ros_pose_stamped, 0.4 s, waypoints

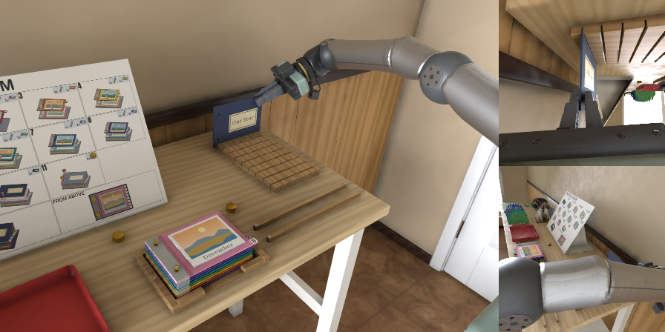R 808 31 111, 25 84 -49, -97 21 -12, 8. Camera 51 685 536, 65 -54 -53, -61 -79 6
pose: {position: {x: 0.8084, y: 0.0312, z: 0.1107}, orientation: {x: -0.564, y: 0.652, z: 0.274, w: 0.427}}
gripper: {position: 0.0081}

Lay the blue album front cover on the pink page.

pose: {position: {x: 0.8094, y: 0.0284, z: 0.1125}, orientation: {x: -0.557, y: 0.649, z: 0.281, w: 0.436}}
gripper: {position: 0.0055}
